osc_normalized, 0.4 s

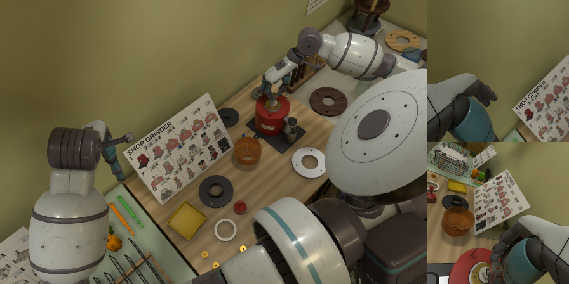R 667 -174 229, 0 0 -100, 25 97 0, 15, tips 22 38 154, 34 74 155, 9 74 154. L 517 480 509, 0 0 -100, -100 0 0, 119, tips 21 14 152, 30 -130 154, 6 -130 154. Base. Camera -4 361 1208, 51 -18 -85, -45 -89 -9

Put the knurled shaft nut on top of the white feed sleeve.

[-0.002, 0.014, -0.076, 0.009, -0.009, 0.000, 0.99, 0.000, 0.000, 0.000, 0.000, 0.000, 0.000, 0.000, 0.000, 0.000, 0.000, 0.000, 0.000, 0.000, 0.000, 0.000, -1.00, 0.000, 0.000, 0.000, 0.000, 0.000, 0.000, 0.000, 0.000, 0.000, 0.000, 0.000, 0.000]
